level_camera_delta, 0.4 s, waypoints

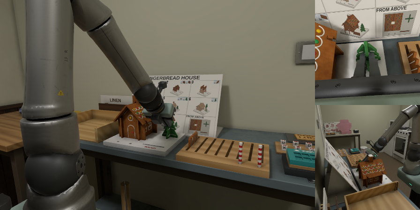R 33 217 789, 34 67 66, 89 0 -46, 6. Base. Camera 299, -1 18 98, 100 4 0

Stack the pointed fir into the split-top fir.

R500499500500500500514 B500500500
